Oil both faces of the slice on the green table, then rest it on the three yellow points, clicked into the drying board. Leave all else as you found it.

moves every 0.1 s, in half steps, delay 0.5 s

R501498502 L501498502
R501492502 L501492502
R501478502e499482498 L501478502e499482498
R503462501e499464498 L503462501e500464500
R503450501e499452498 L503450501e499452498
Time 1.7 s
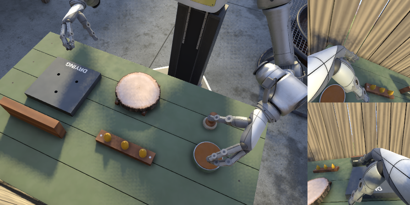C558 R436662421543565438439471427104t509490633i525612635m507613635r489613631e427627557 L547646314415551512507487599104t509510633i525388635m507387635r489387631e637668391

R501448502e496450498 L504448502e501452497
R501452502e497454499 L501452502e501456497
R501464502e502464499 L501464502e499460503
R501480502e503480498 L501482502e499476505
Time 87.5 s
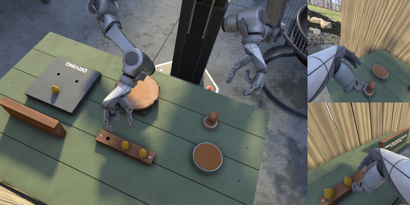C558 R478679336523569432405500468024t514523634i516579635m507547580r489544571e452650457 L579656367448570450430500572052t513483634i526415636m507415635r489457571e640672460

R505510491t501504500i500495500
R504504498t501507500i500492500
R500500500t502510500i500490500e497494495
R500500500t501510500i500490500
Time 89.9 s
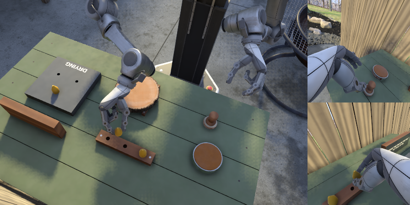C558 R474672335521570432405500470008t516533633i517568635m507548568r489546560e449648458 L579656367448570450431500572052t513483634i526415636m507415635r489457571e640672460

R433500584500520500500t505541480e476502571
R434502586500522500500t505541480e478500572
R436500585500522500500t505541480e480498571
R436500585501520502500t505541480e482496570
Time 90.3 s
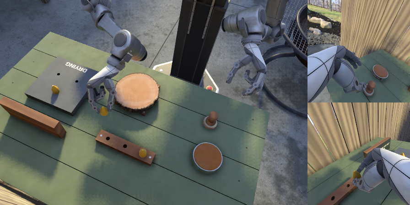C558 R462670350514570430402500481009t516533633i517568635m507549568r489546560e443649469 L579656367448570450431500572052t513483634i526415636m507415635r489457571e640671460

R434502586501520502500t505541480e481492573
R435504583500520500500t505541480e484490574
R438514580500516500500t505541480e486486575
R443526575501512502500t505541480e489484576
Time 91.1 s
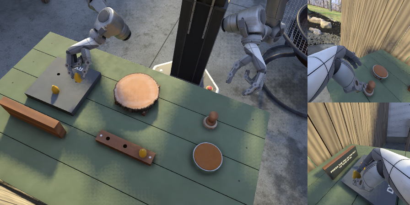C558 R433670386493569428400500509009t516533633i517568635m507549568r489546560e433648500 L579656367448570450431500572052t513483634i526415636m507415635r489457571e640672460

Rt505541480
Rt505541480
R503498501t505541480
Rt505541480
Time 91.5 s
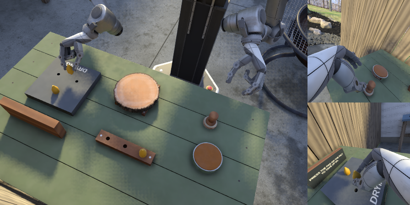C558 R423676399489570429401500515009t516533633i517568635m507549568r489546560e431645514 L579656367448570450431500572052t513483634i526415636m507415635r489457571e640672460

R503498501t505541480
R504498500t505541480
Rt505541480
Rt505541480
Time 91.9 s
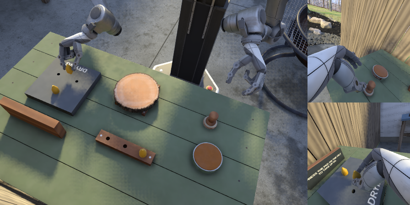C558 R422677400489570429401500515009t516533633i517568635m507549568r489546560e431644515 L579656367448570450430500572052t513483634i526415636m507415635r489457571e640671460

Rt505541480
Rt505541480
R507502497t505541480
R517510485499500498500t505541480
R523516478t504541480
R525520477497500499500t504541480
R519518484497500499500t504541480
R511516495t504541480
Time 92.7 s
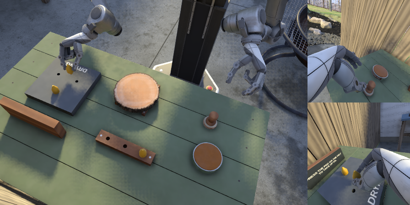C558 R422677399489570429401500515009t516533633i517568635m507549568r489546560e431645515 L579656367448570450430500572052t513483634i526415636m507415635r489457571e640671460

R504514500t504541480
R503514501t504541480e499500498
R501510502t504541480
Rt504541480
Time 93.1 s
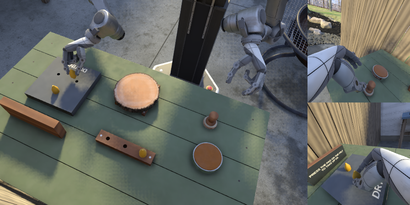C558 R426681395490569428401501515009t516533633i517568635m507549568r489546560e435649511 L579656367448570450430500572052t513483634i526415636m507415635r489457571e640671460

Rt504541480
Rt504541480
Rt504541480
R503504501t504541480
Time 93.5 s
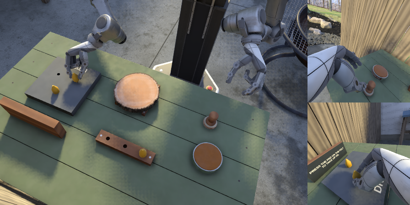C558 R427684394490569428401502515009t516533633i517568635m507549568r489546560e436650511 L579656367448570450430500572052t513483634i526415636m507415635r489457571e640671460

R503508501t504541480
R503512501t504541480
R501512502t504541480
R501512502t504541480
R503516501t504541480e512512503
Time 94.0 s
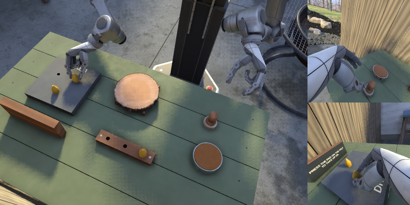C558 R427685394490569428401502515009t516533633i517568635m507549568r489546560e436650511 L579656367448570450430500572052t513483634i526415636m507415635r489457571e640671460

R503518501t504541480e520518504
R501520502t504540480e522520505
R501522502t504540480e520516504
R501522502t504540480
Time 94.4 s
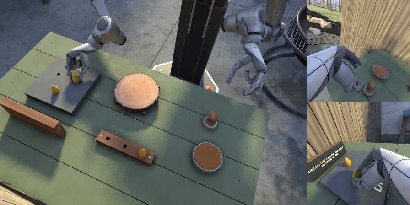C558 R427686394490568428401501515009t516533633i517568635m507549568r489546560e436650511 L579656367448570450430500572052t513483634i526415636m507415635r489457571e640671460

R501526502t505540480
R501530502t505540480
Rt505539480
R498530501t505539481
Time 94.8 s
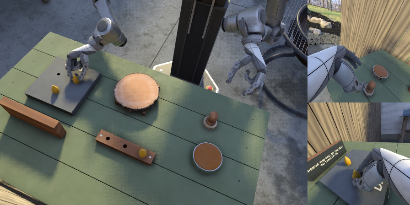C558 R427688394490568428401501515009t516534633i517568635m507549568r489546560e439653511 L579656367448570450430500572052t513483634i526415636m507415635r489457571e640672460

R498530501t505539481
Rt505539481
Rt505539481
R498524501t502521493i503476492
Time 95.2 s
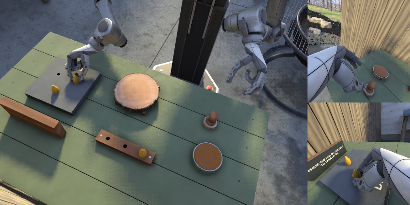C558 R428688394489567427401501515008t516535633i517569635m507549568r489546560e441654512 L580656367448570450430500572052t513483634i526415636m507415635r489457571e640671460

R498514501t500499500i500499500
R498508501i500501500
R500506500i500501500
R500500500t500501500i500501500
Rt500500499i500501500
R501498502t499496500i500505500m500500501r500500501
Rt498489501i499509500m500499506r500498505
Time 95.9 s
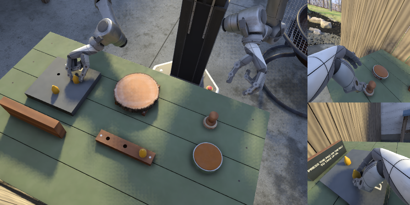C558 R428688395490568427401501515009t516534633i518570635m507549568r489546560e441654512 L580656367448570450430500572052t513483634i526415636m507415635r489457571e640672460

R503484505t498488501m500498508r500497507
R505462515t498489501i499503500m500498508r500498507e486486509
R517444508500496500500t500497500i500499500m500500506r500500505e481484502
R536440488500490500500t500502500r500500504e487492482
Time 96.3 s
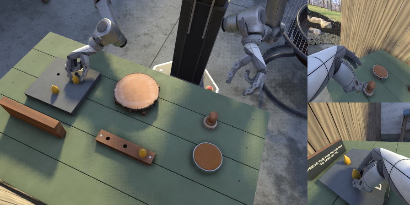C558 R427689394490569428401502515012t516532633i517572635m507549568r489546560e441654512 L579656367448570450430500572052t513483634i526415636m507415635r489457571e640672460

R556452459500484500500m499501502e498504457
R569472435501480502500e505510436
R574486421501478502500m500500501e512512426
R575490419500478500500e515510423
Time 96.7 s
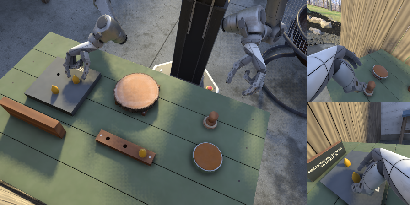C558 R428684396490569428401502515027t514520634i516580635m507546577r489543568e440653513 L579656367448570450430500572052t513483634i526415636m507415635r489457571e640671460

R575490421500478500500e517506424
R575490421498478501500e519504423
R575490421498478501500e519502423
R575492421500478500500e521498422
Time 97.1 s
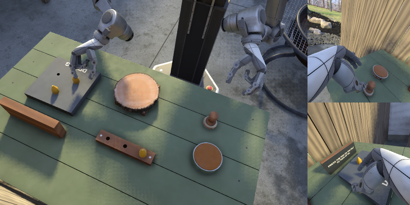C558 R440675386498569428400501503025t514522634i517579635m506547579r489543571e439653505 L579656367448570450430500572052t513483634i526415636m507415635r489457571e640672460

R575492419500478500500e523494421
R573490420500478500500e524490423
R575490421500478500500e526488424
R574492421500478500500e529486425
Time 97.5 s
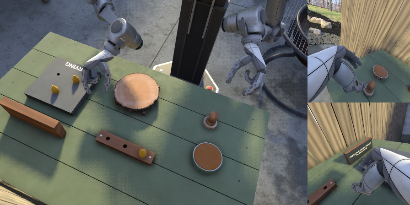C558 R456674368509569428401500487025t514522634i517579635m507547580r489543571e442655489 L579656367448570450430500572052t513483634i526415636m507415635r489457571e640671460

R572502422500480500500e534488427
R571516425500484500500e545490431
R561528436500490500500e548494442
R546532452e545498459
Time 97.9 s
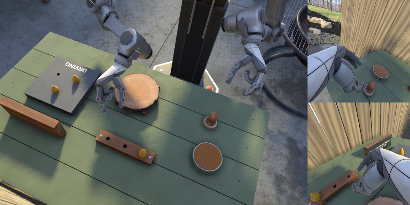C558 R473672351520569431404500472025t514522634i517579635m507547580r489543571e447654472 L579656367448570450430500572052t513483634i526415636m507415635r489457571e640672460

R527526472
hold
R499502503
hold
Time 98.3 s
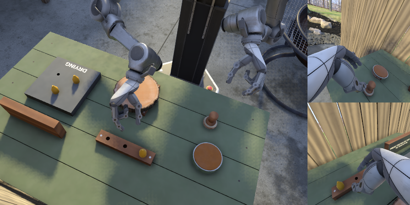C558 R489674334529570435409500459025t514522634i517579635m507547580r489543571e455651456 L579656367448570450430500572052t513483634i526415636m507415635r489457571e640672460

hold
hold
hold
R498498501
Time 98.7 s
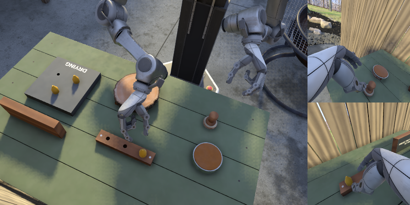C558 R494679328529570435409500459025t514522634i517579635m507547580r489543571e462651450 L579656367448570450430500572052t513483634i526415636m507415635r489457571e640671460

hold
R499498503
hold
R499498503
R500500500
R507512488
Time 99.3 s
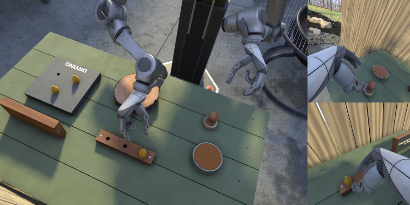C558 R493679329529570435409500459025t514522634i517579635m507547580r489543571e462651450 L579656367448570450430500572052t513483634i526415636m507415635r489457571e640671460

R516524473
R519532465
R519532465
R514526474
R509518482
R505510491t501504500i500496500
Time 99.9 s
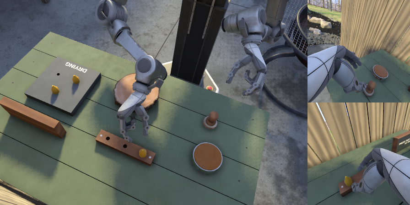C558 R494680327530570435409500459025t514522634i517579635m507547580r489543571e463651449 L579656367448570450430500572052t513483634i526415636m507415635r489457571e640671460

R503504496t501507500i499492500
Rt502510500i500490500
Rt501509500i500489500
Rt501508501i500495500
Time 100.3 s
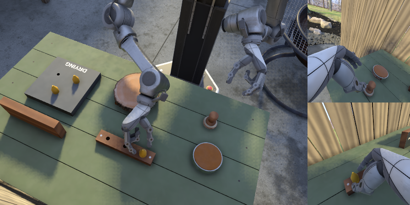C558 R498687320530570435409500459025t514522634i517579635m507547580r489543571e470651444 L579656367448570450430500572052t513483634i526415636m507415635r489457571e640671460

Rt500505499i501493498
R499496503t502522492i504477491m500500497r500501497
Rt504536483i507462481r500500497
R500496500t505541479i508460478m500500496r500500497
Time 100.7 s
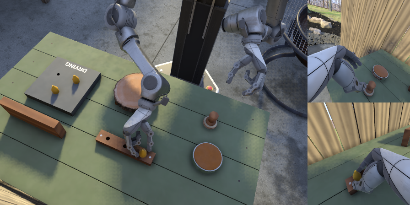C558 R498689318530570435409500459014t515529634i516572635m507547580r489543571e472650443 L579656367448570450430500572052t513483634i526415636m507415635r489457571e640671460

R501494502t505542479i508458477m500500497r500500497
R501488502t505541480m500500497r500500497e491494495
R499484503t505540480i508457476m500500497r500500497
R499480503t505540480m500500497r500501497
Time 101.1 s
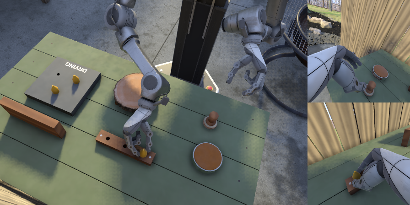C558 R498688318529570435409500459010t515532634i516568635m507547579r489544570e472650443 L579656367448570450430500572052t513483634i526415636m507415635r489457571e640671460

R497474504t505541480m500500497r500501497
R490462511t505540480m500500497r500501497
R478452524t505541480m500500497
R461442538498502501500t505541480m500501497r500501498e450494526
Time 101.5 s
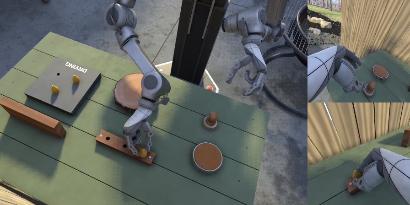C558 R498687318529570434409500459008t516534633i517568635m507547574r489544566e471650442 L579656367448570450430500572052t513483634i526415636m507415635r489457571e640672460

R445436552497506499500t505541480e442494536
R436448565500510500500t505541480r499502499e444502546
R428466573500514500500t505541480e450510554
R425484577500518500500t505541480e458514562
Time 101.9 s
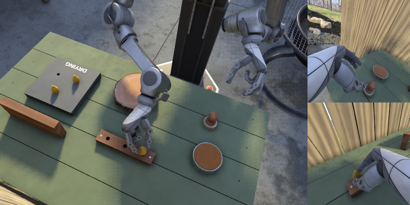C558 R498682319530570435409500459008t516534634i517568635m507548571r489545562e469649442 L579656367448570450430500572052t513483634i526415636m507415635r489457571e640672460

R422494578500520500500t505541480e463514563
R422500578500522500500t505541480e466512564
R422500578500522500500t505541480e469510565
R422500578500522500500t505541480e471508566
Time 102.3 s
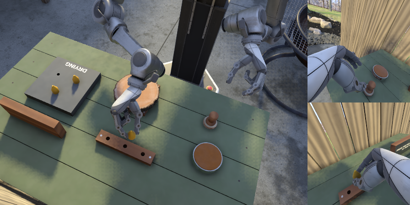C558 R485669331526569433407500464008t516534634i517568635m507549568r489547560e455650453 L579656367448570450431500572052t513483634i526415636m507415635r489457571e640672460

R422500578500522500500t505541480e473506565
R424502578500522500500t505541480e476502566
R424502578500522500500t505541480e476500566
R424500578500522500500t505541480e478498566
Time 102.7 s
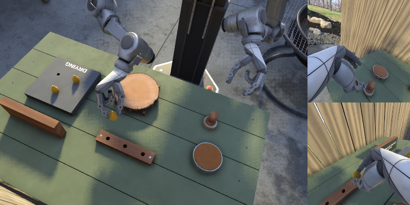C558 R470668345517569430403500476008t516534634i517568635m507549568r488547560e449652464 L579656367448570450431500572052t513483634i526415636m507415635r489457571e640672460

R424500578501522502500t505541480e479496565
R423498576501522502500t505541480e479492565
R421500577500522500500t505541480e481490564
R424500578500522500500t505541480e481488564
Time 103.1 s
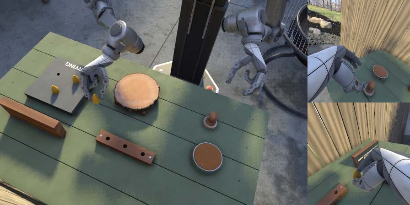C558 R454668361507569428400500491008t516534634i517568635m507549568r488547560e443653479 L579656367448570450431500572052t513483634i526415636m507415635r489457571e640672460

R425500577501522502500t505541480e485488562
R425500577501520502500t505541480e487486561
R425504575500520500500t505541480e488482563
R427518571500516500500t505541480e490482564
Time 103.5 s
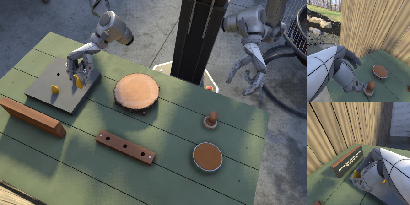C558 R437668377495569428400500506008t516534634i517568635m507549568r488547560e438652493 L579656367448570450431500572052t513483634i526415636m507415635r489457571e640671460

R434532566501512502500t505541480e496482562
R449538552501508502500t505541480e500488551
R465532538t505541480e502490537
R483518521t505541480
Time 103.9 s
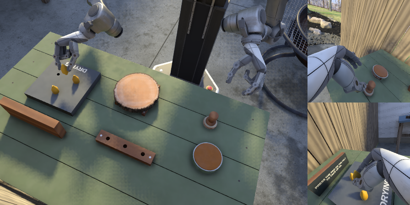C558 R420669394485569429402500521008t516534634i517568635m507549568r488547560e435649508 L579656367448570450431500572052t513483634i526415636m507415635r489457571e640672460

Rt505541480
Rt505541480
Rt505541480
Rt505541480
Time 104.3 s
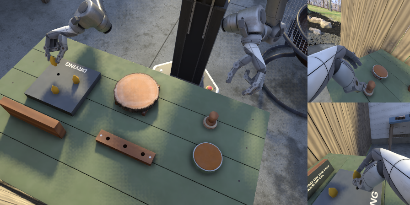C558 R404676408478569431405500530008t516534634i517568635m507549568r488547560e433645522 L579656367448570450431500572052t513483634i526415636m507415635r489457571e640671460

Rt505541480
Rt505541480
R504496498t505541480
Rt505541480
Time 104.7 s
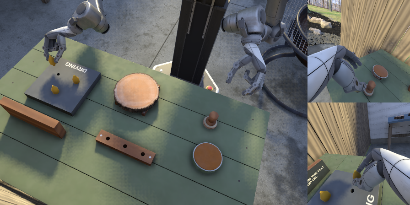C558 R403677410478569431405500530008t516534634i517568635m507549568r488547560e433645523 L579656367448570450430500572052t513483634i526415636m507415635r489457571e640671460

R504498500t505541480
Rt505541480
Rt505541480
R506502495t505541480
R513508481501500497500t505541480
R518514472t505541480
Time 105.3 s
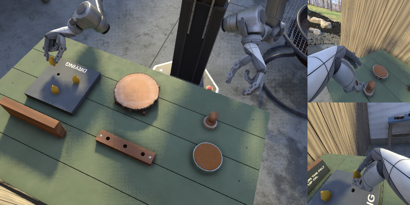C558 R403677409478569431405500530008t516534634i517568635m507549568r488547560e433645523 L579656367448570450430500572052t513483634i526415636m507415635r489457571e640671460

R520518471t505541480
R516518477t505541480
R509518491t505541480e502506486
R502514499t505541480
R501512502t505541480
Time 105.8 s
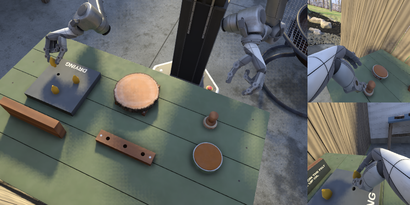C558 R404678408478570431405500530008t516534634i517568635m507549568r488547560e434646521 L579656367448570450430500572052t513483634i526415636m507415635r489457571e640671460

R503510501t505541480
Rt505541480
R503502501501500497500t505541480
Rt505540480
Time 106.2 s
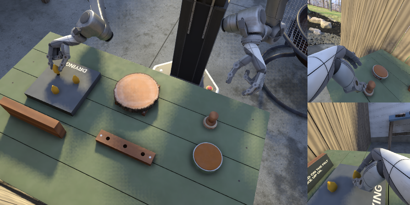C558 R407683403478570432405501531008t516534634i517568635m507549568r488547560e436649516 L579656367448570450430500572052t513483634i526415636m507415635r489457571e640672460

Rt505540480
R503500501t505540480
R503502501t505540480
R503508501t505540480
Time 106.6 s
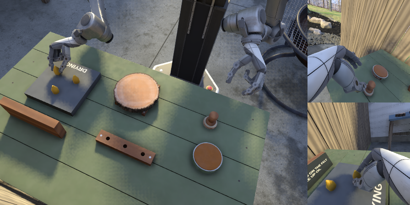C558 R407684403478570432405500531008t516534634i517568635m507549568r488547560e437650516 L579656367448570450430500572052t513483634i526415636m507415635r489457571e640671460

R503512501t505540480
R503514501t505540480
R503518501t504540480
R503514501t504540480
R504518503t504540480
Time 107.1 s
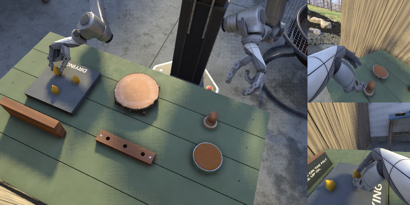C558 R407685403479570432405501531008t516534633i517568635m507549568r488547560e436650516 L579656367448570450430500572052t513483634i526415636m507415635r489457571e640672460

R503522501t504539480
R503524501t504539480
R503528501t505539480
R501530502t505539480
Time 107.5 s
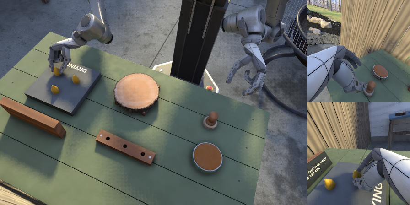C558 R407686403479570432405501531008t516534633i517569635m507549568r488547560e437650516 L579656367448570450430500572052t513483634i526415636m507415635r489457571e640672460

R500528500t505538481
R502530504t505539481
Rt505538481
Rt505538481
